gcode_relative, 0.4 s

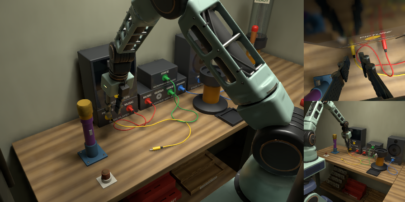R 628 70 91, 31 2 -95, 6 -100 0, 29. Base. Camera -145 456 671, 68 -50 -53, -60 -80 -1

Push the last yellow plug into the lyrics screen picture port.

G91 G1 X-71.9 Y-24.5 Z15.9 A0.0 B0.4 C22.9 S28.7
